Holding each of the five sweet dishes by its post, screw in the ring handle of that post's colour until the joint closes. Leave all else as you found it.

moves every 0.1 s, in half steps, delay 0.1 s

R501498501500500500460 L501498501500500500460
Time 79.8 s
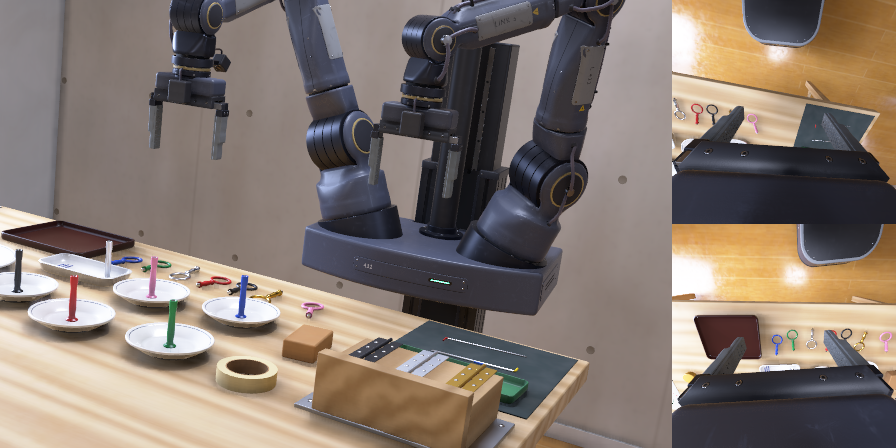C512 R442561642500600500593500463110e478476707 L536560607500600500593500464110e602474640

R502498496500500500460 L499498496500506500460
R499500487500500500460 L494496490500512500460
R495510467500498500500 L482492476500524500460
R490526447499496501460 L468488461499534501460
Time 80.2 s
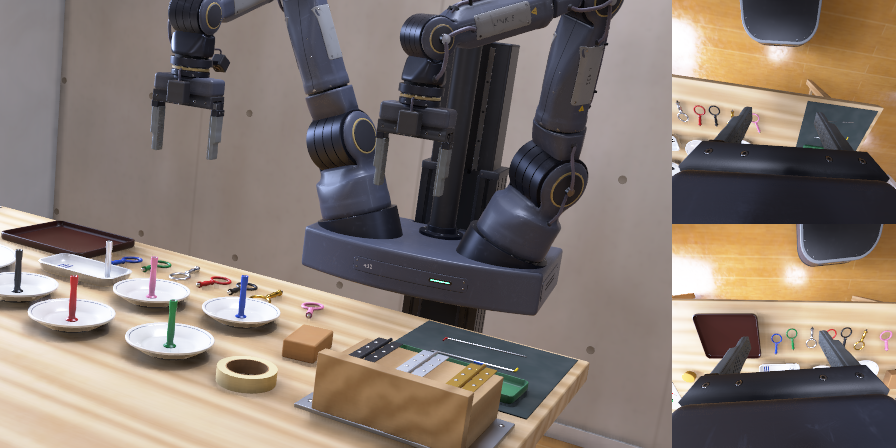C512 R442561640500600500593500463089e477477706 L535559605500600500591500458081e601474639

R486546430499498501460 L455484444499534501460
R485562420500500500460 L449480433500522500467
R485576420500500500473 L445480429500510500500
R487588431 L443480430
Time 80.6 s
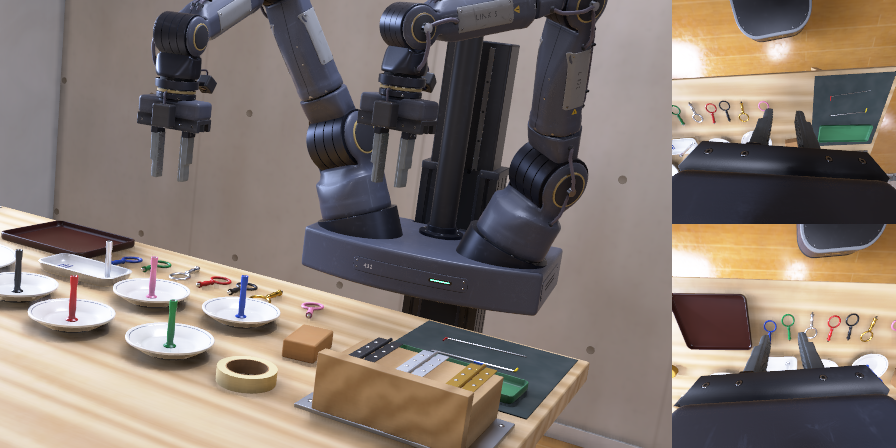C512 R438574623501600500594500465026e466483688 L523555591500600500581500441027e589479630

R490592447 L448480436
R494590463 L455482444
R498574480 L470486460
R499552493 L482492476
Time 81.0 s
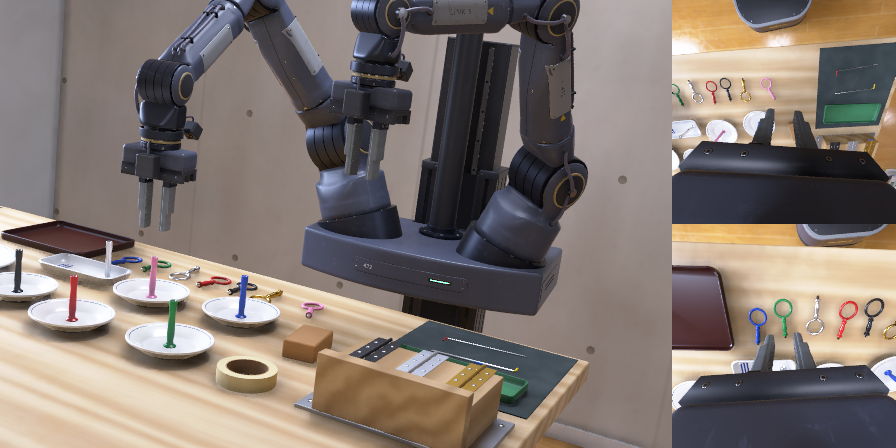C512 R437591614501600500594500465026e461490678 L514552580500600500581500441027e580484625

R500530500 L492494488
R501514501
hold
hold
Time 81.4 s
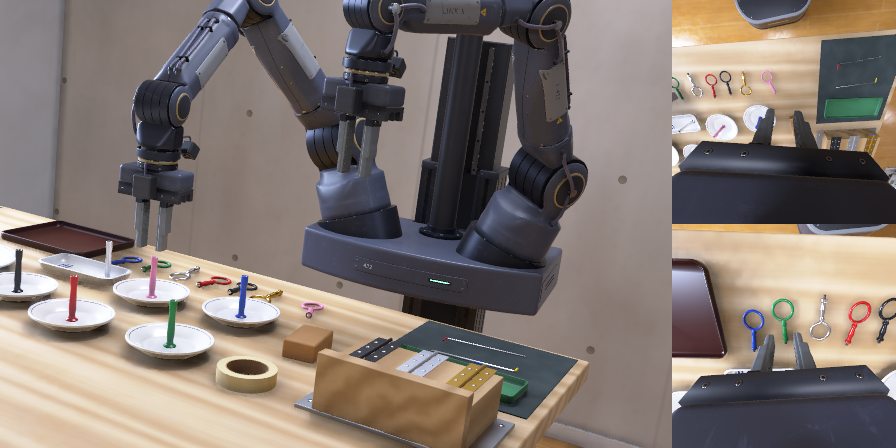C512 R436597614500600500594500465026e459493674 L512552578500600500581500441027e577486623

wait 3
R504496502 L504498502
hold
R504496502
L503498503
hold
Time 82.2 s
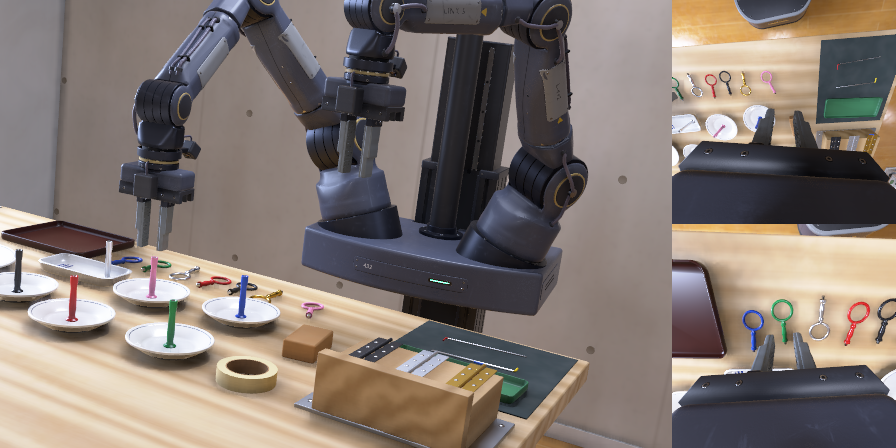C512 R437597614500600500594500465026e459493674 L513551578500600500581500441027e577486623

R501500501500500500496
R501506501
R503516500
R503530500
R503540500
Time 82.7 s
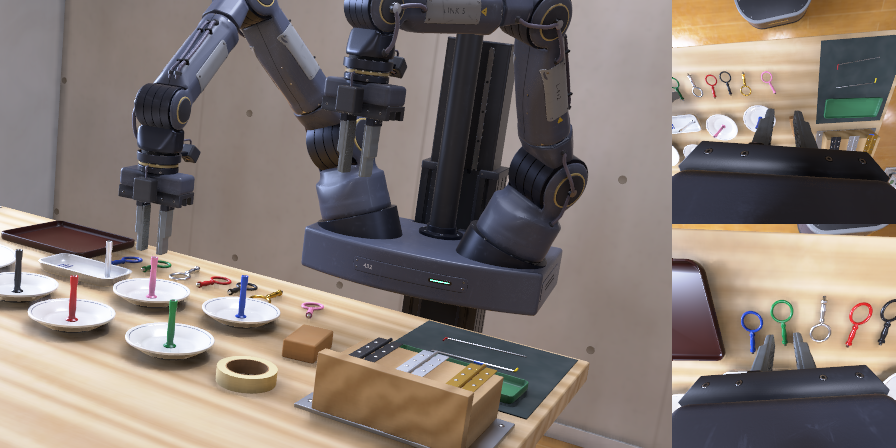C512 R437600614500600500594500465022e458494673 L513551578500600500581500441027e577486623

R501534501
R501522501
hold
R503502500
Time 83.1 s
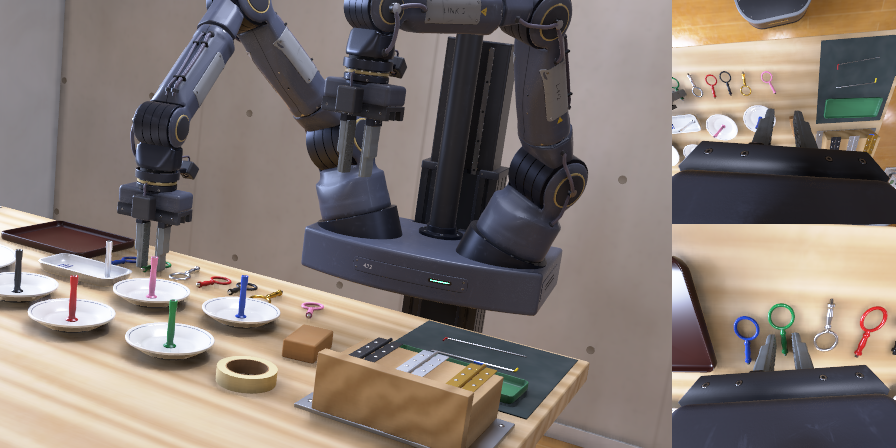C512 R437606614500600500594500465022e457496671 L513551578500600500581500441027e577486623

R503498500499500501478
hold
R501498501
hold
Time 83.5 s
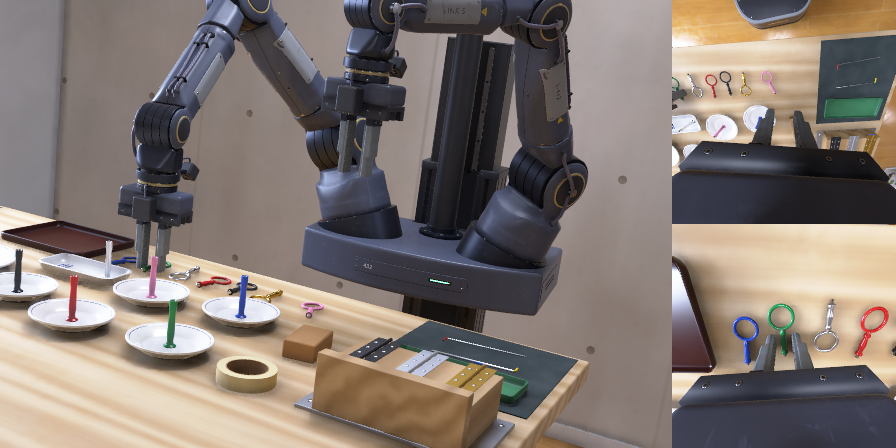C512 R437606614500600500594500465022e457496671 L513551578500600500581500441027e577486623

hold
hold
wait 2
R503490500
R503480500
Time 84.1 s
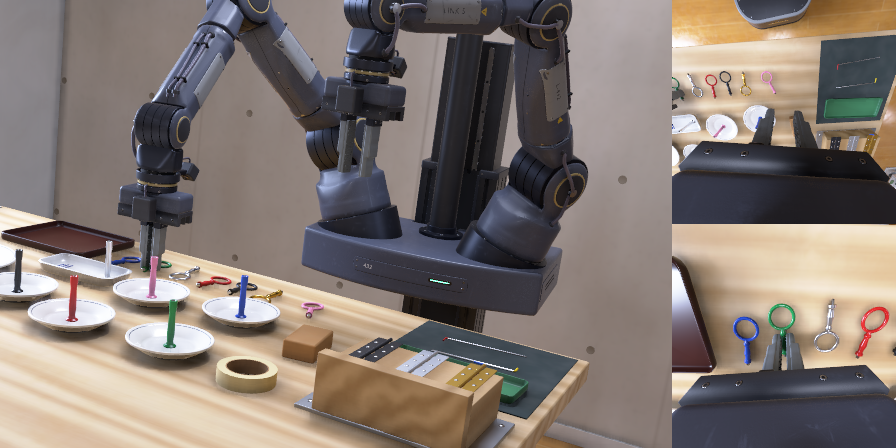C512 R437606614500600499594500465006e457496671 L513551578500600500581500441027e577486623

R501462501503500500500
R503446503504502499500
R506432500507508496500
R511426501513516494500
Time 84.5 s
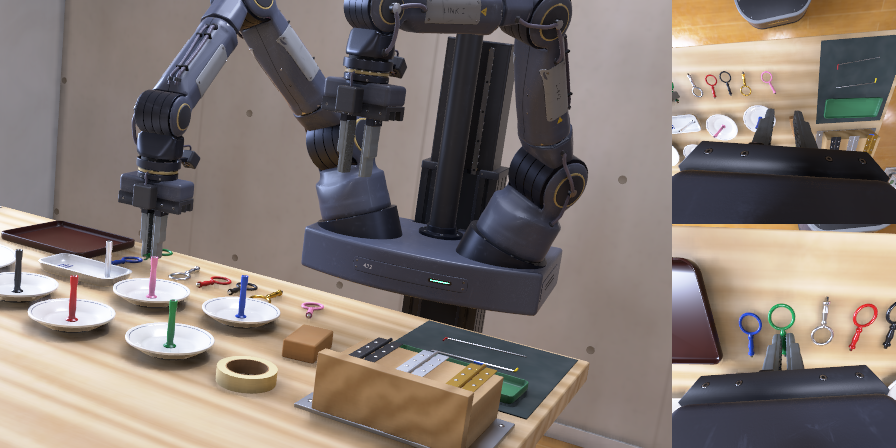C512 R437599614500600501593500464006e458494673 L513551578500600500581500441027e577486623

R520424498520526490500
R533428495528536486500
R549440489531542481500
R563456484533546476500
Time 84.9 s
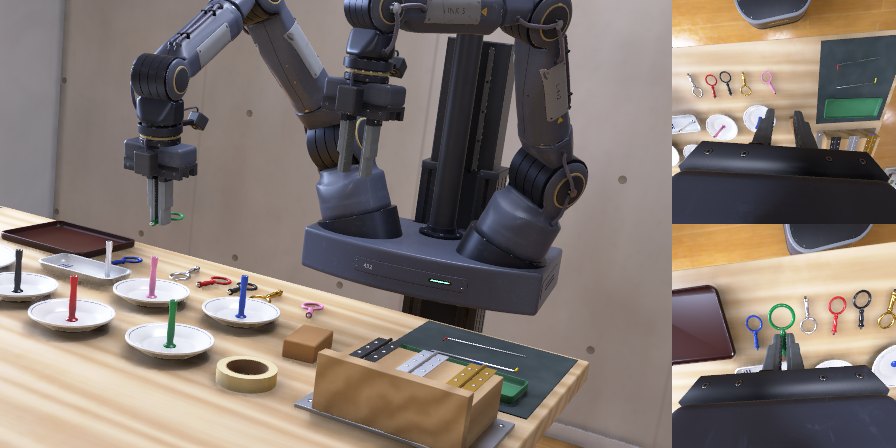C512 R440584613508599513586500449006e462492672 L513551578500600500581500441027e577486623

R573474480531548472500
R582486475530550468500
R585492469526548466500e485542457
R587492468523548463500
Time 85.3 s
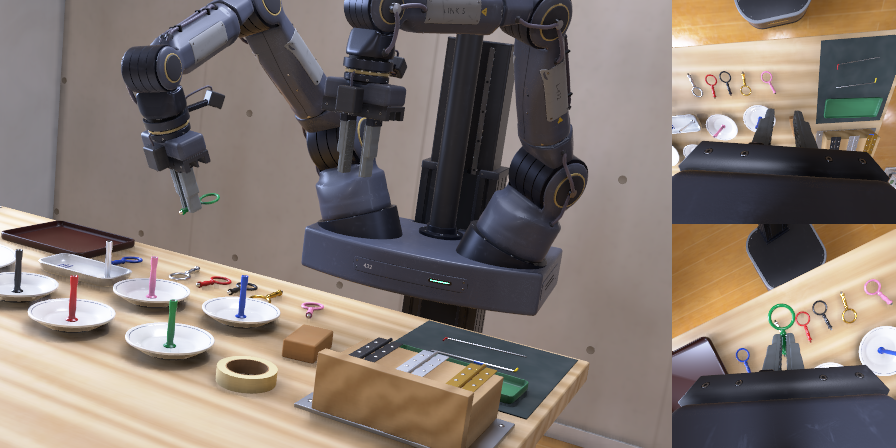C512 R454578609533590527564500423006e462497662 L513551578500600500581500441027e577486623

R587492465519548461500
R586492464516548461500
R584492462512548460500
R584492459511550458500
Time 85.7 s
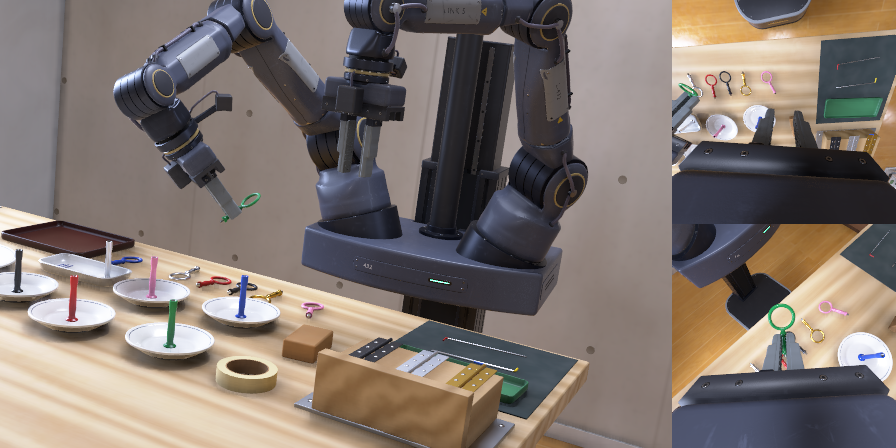C512 R474576601567571522530500405006e458505657 L513551578500600500581500441027e577486623

R582490459505550458500
R582490457502550458500
R579488456497548457500
R579490456494550457500
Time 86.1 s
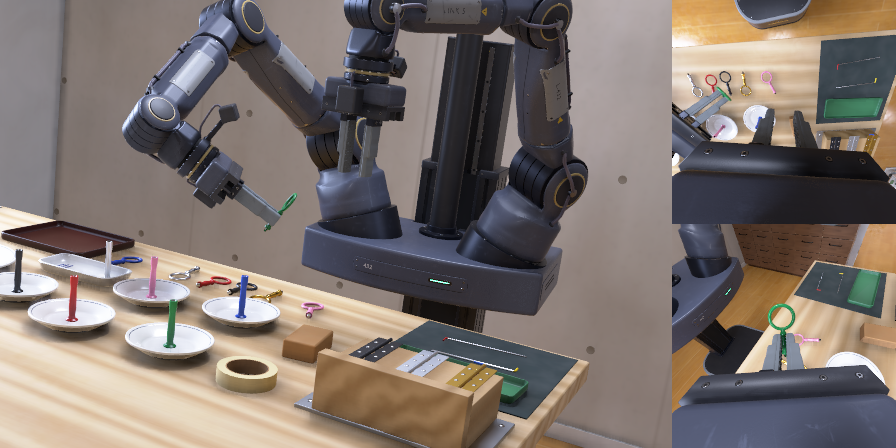C512 R488575593587549501501500400006e456506658 L513551578500600500581500441027e577486623

R573488456491550460500
R573486456487550461500
R565482458484548464500
R554480465483544466500
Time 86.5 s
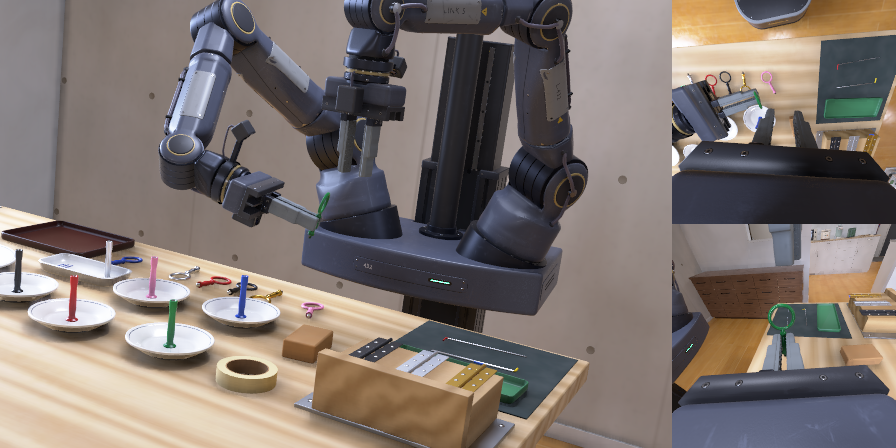C512 R504572584592521468467500406006e451508662 L513551578500600500581500441027e577486623

R541482474486536475500
R531484483488528484500
R519490491492518491500
R510494496495508494500
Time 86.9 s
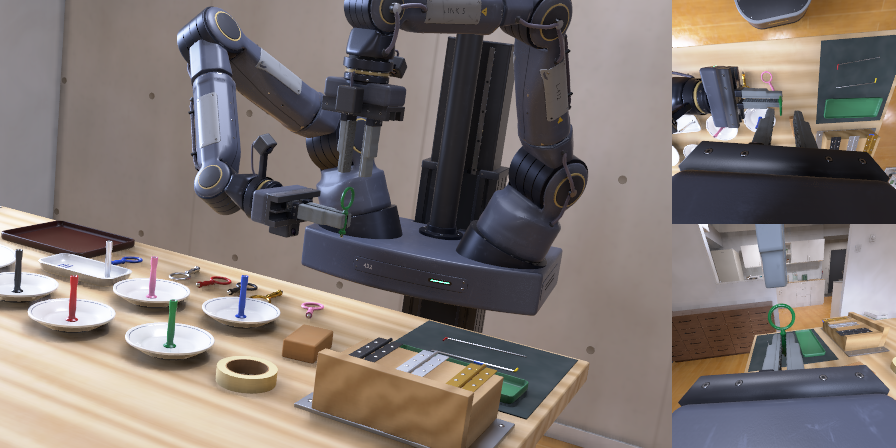C512 R513568577582498442442500418006e445514664 L513551578500600500581500441027e577486623

hold
hold
hold
L503508500500500500494
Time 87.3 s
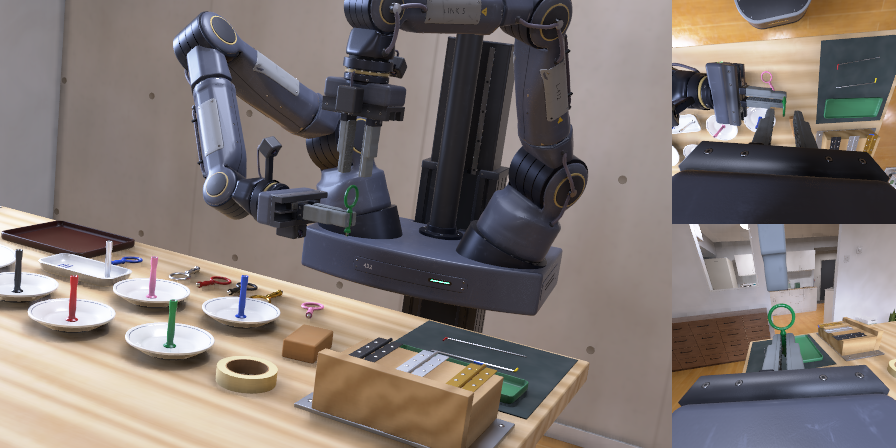C512 R513568577581496441441500419006e445515664 L513551578500600500581500441027e577486623

L503520500
L501536501
L501548501500500503500
L503546500
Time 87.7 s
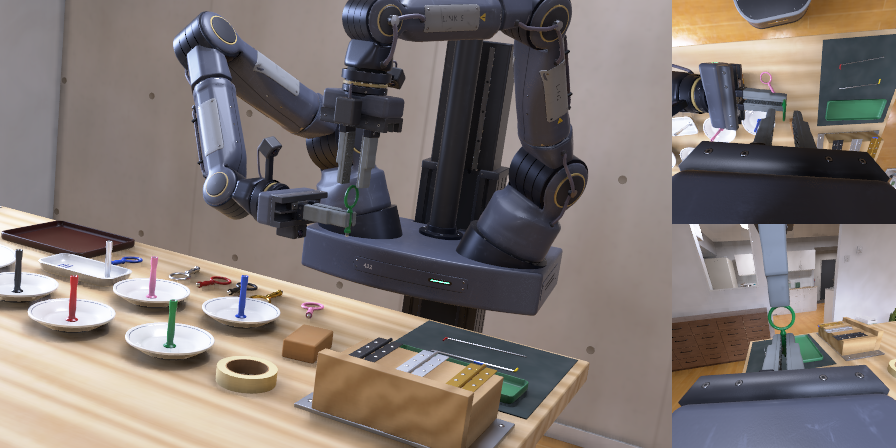C512 R513568577581496441441500419006e445515664 L512558578500600500581500441021e577487622

L503532500
L501516501
hold
hold
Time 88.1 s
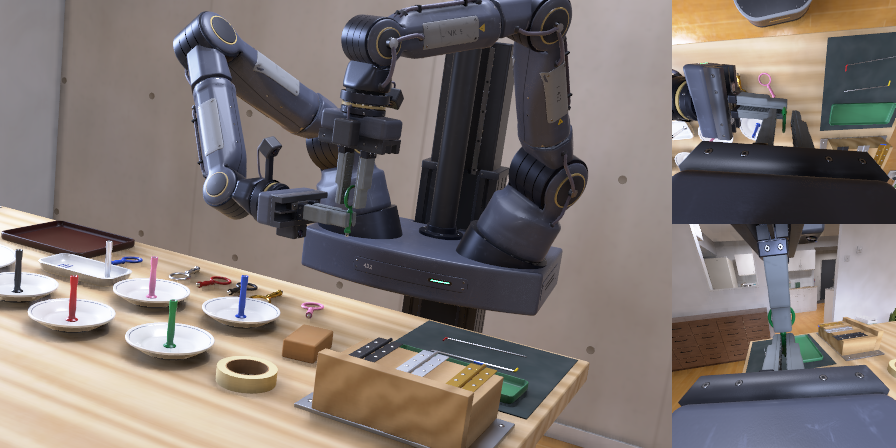C512 R513568577581496441441500419006e445515664 L512563578499600500581501441021e577487621

L501498501500500500480
hold
hold
hold
hold
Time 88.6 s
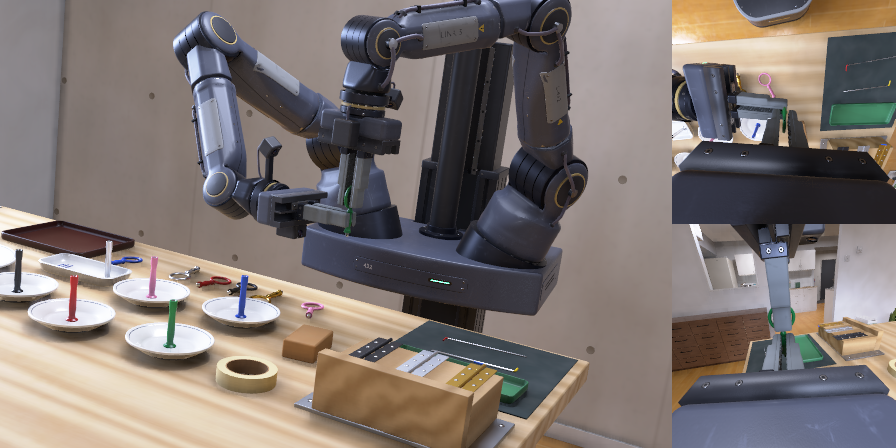C512 R513568577581496441441500419006e445515664 L512563577499600500581501441005e576488621

hold
hold
hold
R504498502500500500520
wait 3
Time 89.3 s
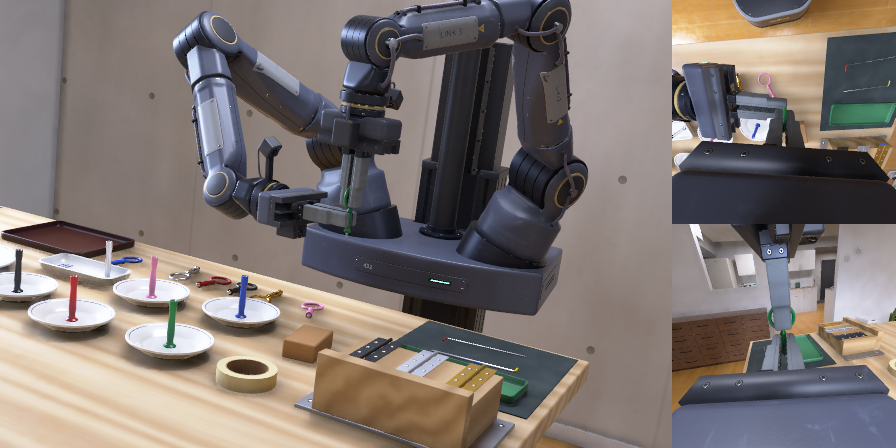C512 R514568577581496441441500419014e445515664 L512563578499600500581501441004e576487621

hold
hold
R497502505 L504490502
R487508512 L504476502
R478512517500500500508 L501460501
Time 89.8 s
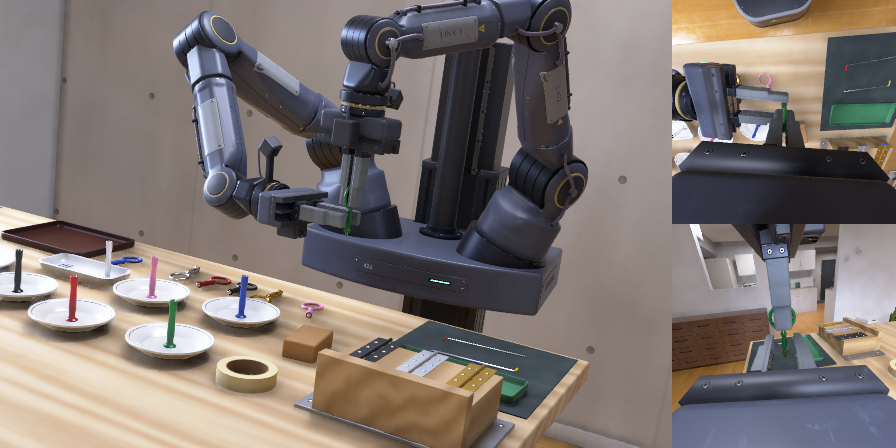C512 R513568577581496441441500419026e444515664 L513562578499600500581501441004e577487621

R472514520 L501448501
R471512510501502501500 L501454501
R471508491504504504500 L501470501500496500500
R465502470505508509500 L503490500500484500500
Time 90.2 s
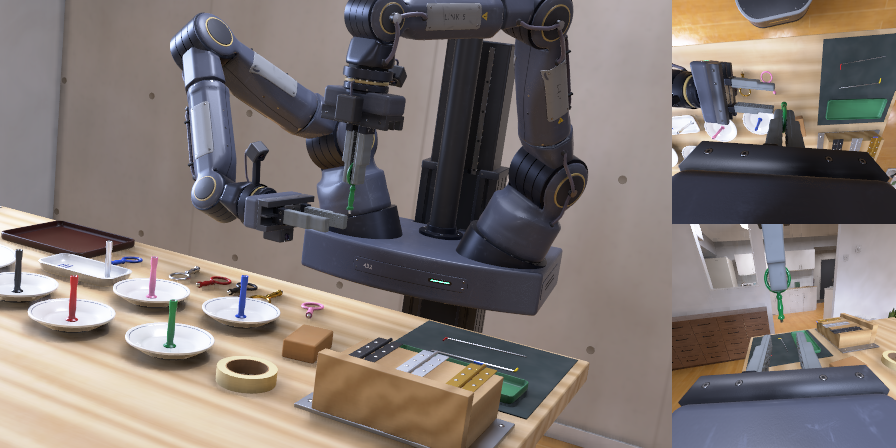C512 R508571580580496440440500420034e443516666 L512554578499600500581501441004e577486622

R453502451506512510500 L503498500500466500500
R439502434509514513500 L504498502500442500500
R425502422513516515500 L503498503500420500500
R417502416515518516500 L501498501500404500500
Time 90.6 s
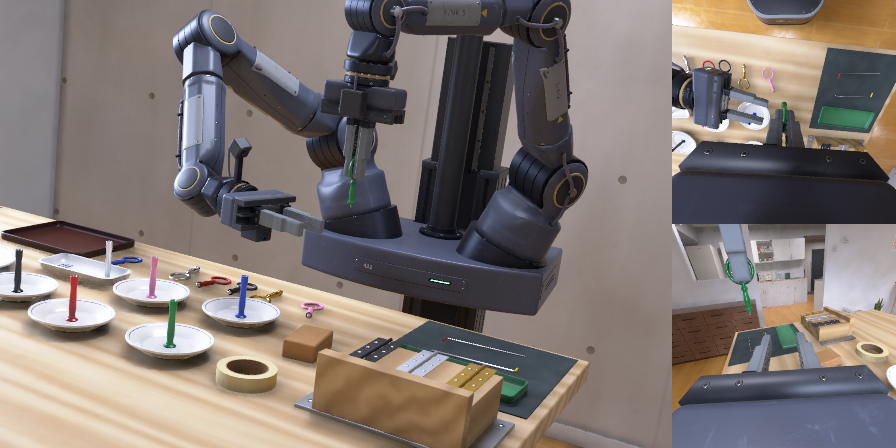C512 R496572568575507434434500425034e446514663 L513552578499600500595501468004e576486625

R416504414515520514500 L501500501500398500500
R416506414515520514500 L503498500500396500500
R416512414516520515500 L503498500500394500500
R417518416516520515500 L503498500500394500500
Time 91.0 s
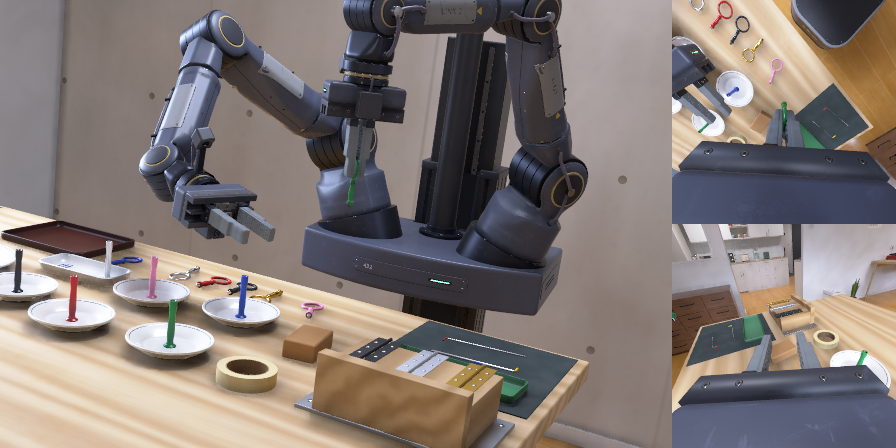C512 R480573553566519427426500433034e449514658 L512552578500600500595500530004e573485627

R421528420516518512500 L503500503500394500500
R429536429514516509500 L503498503499394501500
R442540441509514508500 L501498501499394501500
R460536458507510507500 L501498501501398501500
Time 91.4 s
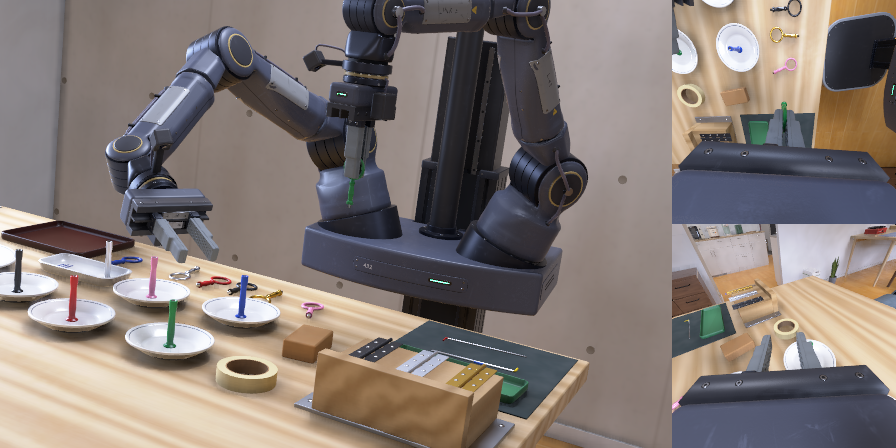C512 R463578536555533423418500442034e454522647 L513553578500600500547500588004e570485631

R477526475 L503498503501402501500
R488518489 L504498502500412500500
L503498503500434500500
R500500500500502500500 L503498500500458500500
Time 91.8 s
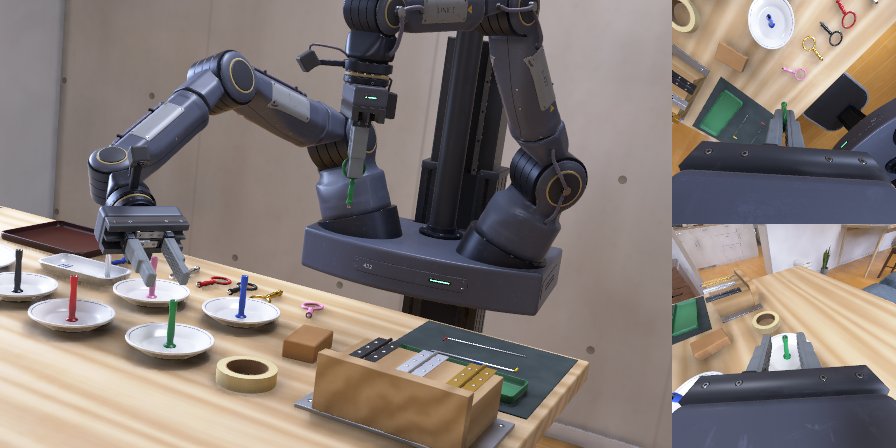C512 R457585530550537422416500446034e456530641 L512552578500600500480500598004e566485635

L503500500500478500500
L503500500
hold
R503498503
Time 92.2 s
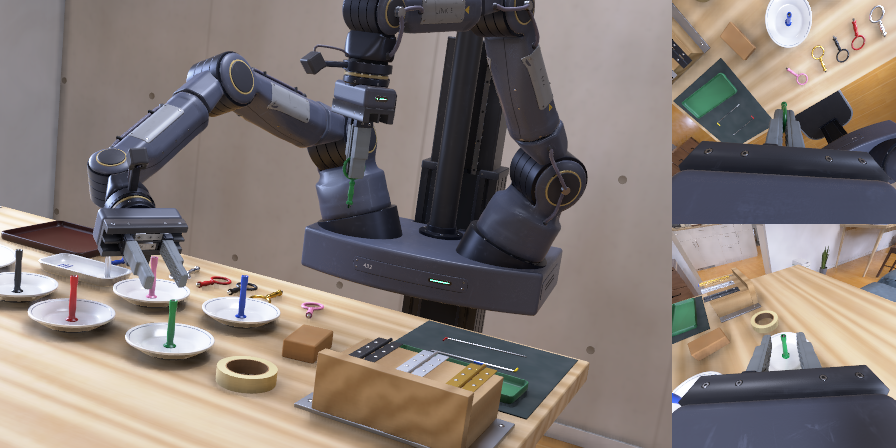C512 R457585530550537422416500446034e456530641 L512553577500600500460500592004e565485635

hold
hold
R506504497500500500492
R510512491
R517524480
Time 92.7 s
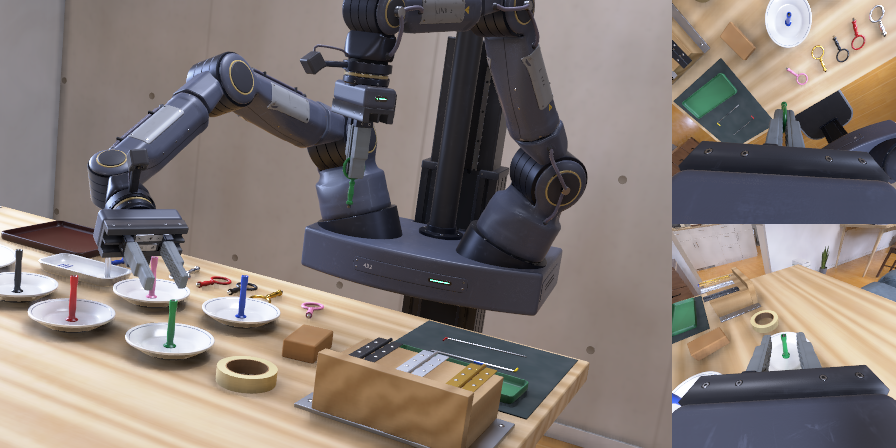C512 R457586529550537422416500446034e456530641 L512552578500600500460500592004e565485635

R521534473
R521534473
R518526478
R512514489
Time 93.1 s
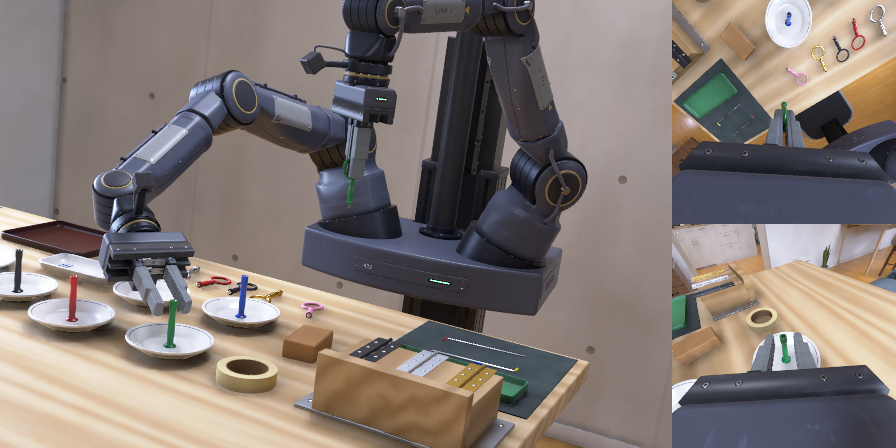C512 R461593523550537422416500446026e459538636 L512553577500600500461500592004e565485635

R507504496
hold
hold
R501500501500500500474
hold
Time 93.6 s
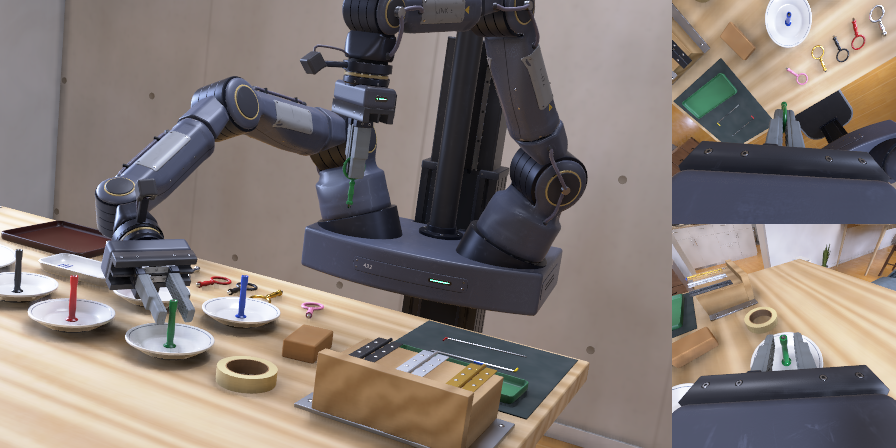C512 R462594523550537422416500446026e459539635 L513553577500600500461500592004e565485635

hold
hold
hold
hold
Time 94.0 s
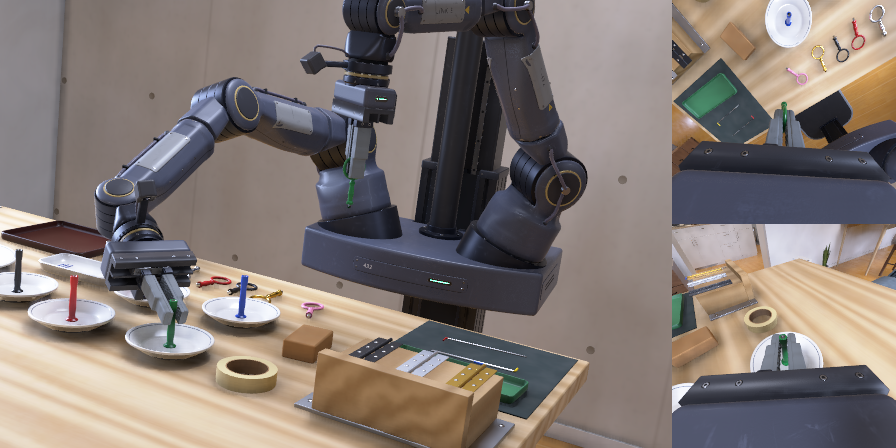C512 R462594523550537422416500446009e459540635 L513553577500600500461500592004e565485635

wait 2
R501488501
R503474503
R508452509
R515434516 L503498503499498501500
R524422533500498500500
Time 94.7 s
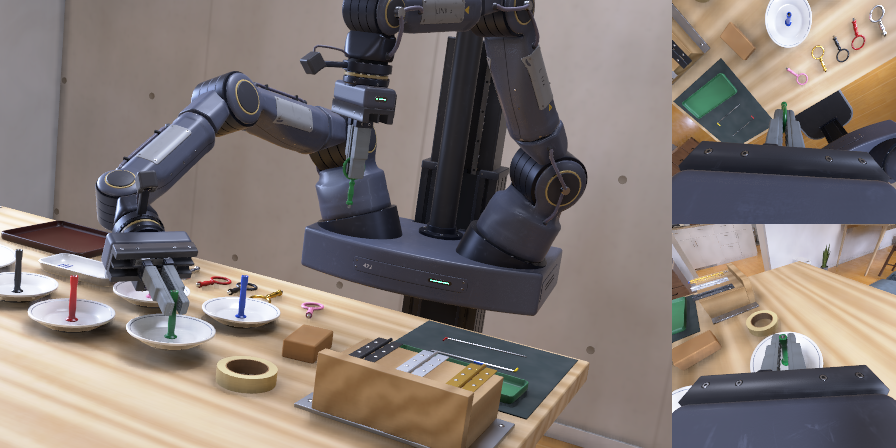C512 R462588524550537422416500446009e459532638 L512553577500600500460500592004e565485636

R535422552500496500500
R548440572500494500500
R559460587500494500500
R564480596500494500500
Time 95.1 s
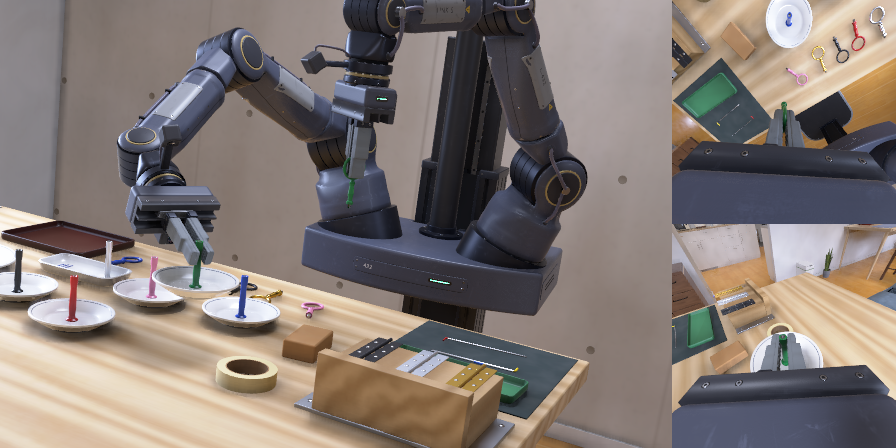C512 R470574535551537423417500444009e457514649 L513552578500600500460500592004e565485636

R568490600500494500500
R568498603500492500500 L499498501
R568500600500492500500 L490498501
R567500599500494500500 L474500504
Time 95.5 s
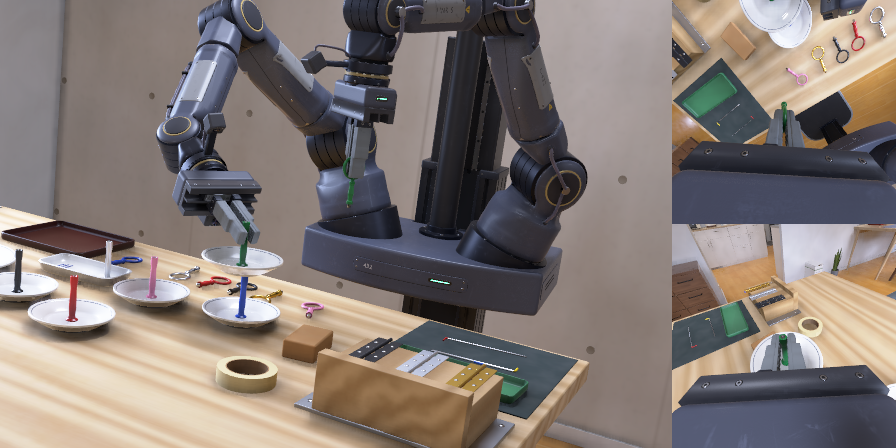C512 R481573552554537424419500442009e455505660 L512552578500600500460500592004e565485636

R563500591500494500500 L460500506
R555500580500494500500 L446500505
R542500562 L442502507
R527500540 L450506507
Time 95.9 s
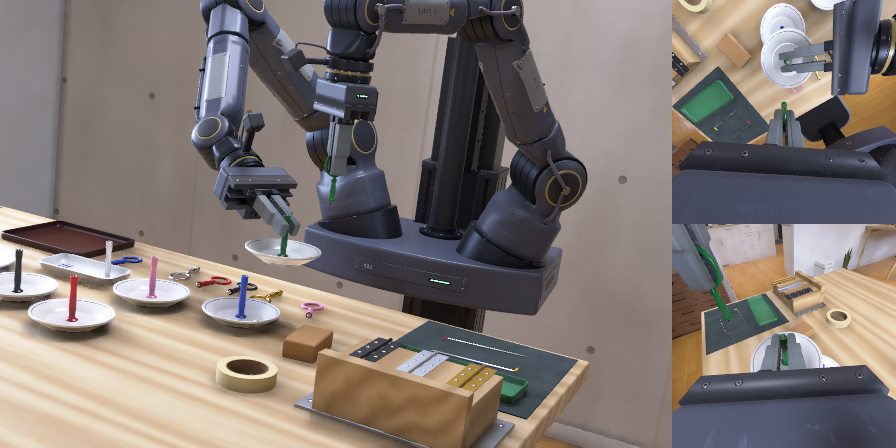C512 R494573571557537426421500439009e454498672 L504552578500600499460501592004e560489634

R517498522500498500500 L464506505
R509498510 L481504503
hold
L501498501
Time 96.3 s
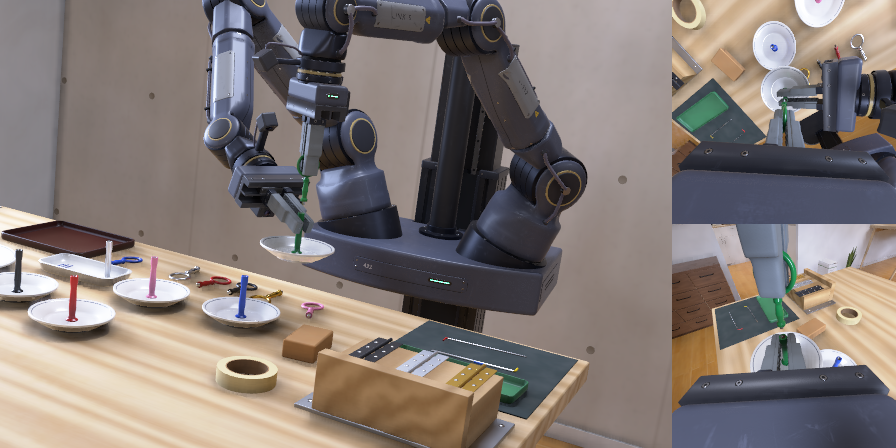C512 R497573577557537427422500438009e454496675 L496554579500600500460500592004e554494633

hold
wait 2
L504500502
L505504503
L504506504
